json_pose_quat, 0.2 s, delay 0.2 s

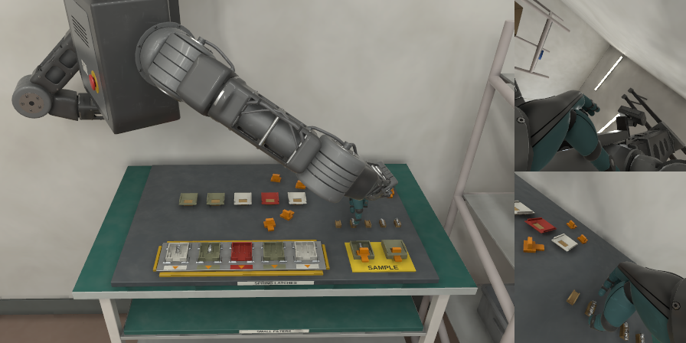R 535 -242 60, 0 0 -100, 48 88 0, 24, tips 15 19 125, 15 74 126, 6 43 74, -10 40 66. L 146 147 518, -40 -20 90, -79 57 -22, 96, tips 15 12 123, 21 -106 124, 4 -106 125, -13 -107 122. Base. Camera -232 -989 873, 42 73 -54, 87 -50 0
{"right": {"position": [0.535, -0.242, 0.060], "rotation": [0.001, -0.247, -0.969, -0.001], "gripper": 0.024, "thumb": [0.015, 0.019, 0.125], "index": [0.015, 0.074, 0.126], "middle": [0.006, 0.043, 0.074], "ring": [-0.010, 0.040, 0.066]}, "left": {"position": [0.146, 0.147, 0.518], "rotation": [0.857, -0.007, -0.228, 0.461], "gripper": 0.096, "thumb": [0.015, 0.012, 0.123], "index": [0.021, -0.106, 0.124], "middle": [0.004, -0.106, 0.125], "ring": [-0.013, -0.107, 0.122]}, "base": [0.000, 0.000, 0.000]}

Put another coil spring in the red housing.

{"right": {"position": [0.534, -0.242, 0.055], "middle": [0.006, 0.043, 0.075], "ring": [-0.010, 0.040, 0.065]}}
